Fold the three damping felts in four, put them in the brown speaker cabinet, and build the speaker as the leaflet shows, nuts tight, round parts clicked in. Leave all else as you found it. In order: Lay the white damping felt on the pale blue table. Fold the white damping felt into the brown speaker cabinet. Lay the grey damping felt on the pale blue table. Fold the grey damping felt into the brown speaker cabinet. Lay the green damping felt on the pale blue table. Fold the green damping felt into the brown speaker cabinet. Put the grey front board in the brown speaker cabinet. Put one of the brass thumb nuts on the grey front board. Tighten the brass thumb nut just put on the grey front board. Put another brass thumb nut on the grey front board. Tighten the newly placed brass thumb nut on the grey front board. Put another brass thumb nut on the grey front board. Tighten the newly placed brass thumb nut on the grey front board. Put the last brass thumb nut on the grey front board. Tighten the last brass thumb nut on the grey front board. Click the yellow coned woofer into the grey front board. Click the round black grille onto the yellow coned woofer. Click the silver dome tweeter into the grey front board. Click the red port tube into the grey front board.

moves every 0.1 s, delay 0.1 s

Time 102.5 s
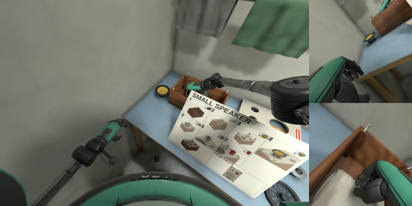C553 R559648380497600502419496559004t515537624i521556626m504556625r488557622l472559609e588557297 L459648317514591538466541415045t515483624i521423626m504423625r488423621l473421609e408591205 E500550

R495502503m500501501
R495501503
R495501503
R495502502t500501500m500501500
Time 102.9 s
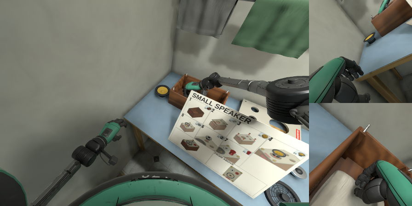C553 R557648381497600502419496559005t515537625i521556626m504557626r488557622l472559609e586557298 L459648317514591538466541415045t515483624i521423626m504423625r488423621l473421609e408591205 E500550

hold
Rm500500499
R499500500
Rm500499500
Rt500502499
hold
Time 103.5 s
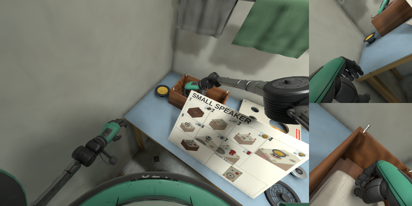C553 R556649382497600502419496559004t515538624i521556626m504556625r488557622l472559609e585558298 L459648317514591538466541415045t515483624i521423626m504423625r488423621l473421609e408591205 E500550

R500501499
R501502497
R503502496t501500500
R503502496
R503501497
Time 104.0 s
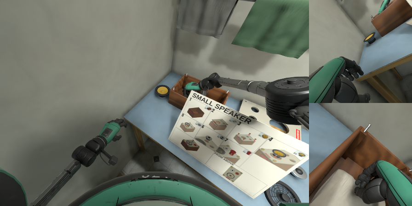C553 R557649381497600502419496559003t515539624i521557626m504557626r488557622l472559609e586558298 L459648317514591538466541415045t515483624i521423626m504423625r488423621l473421609e408591205 E500550

R503502496t500498501i500499499
R504502496
R504502496
R503502497
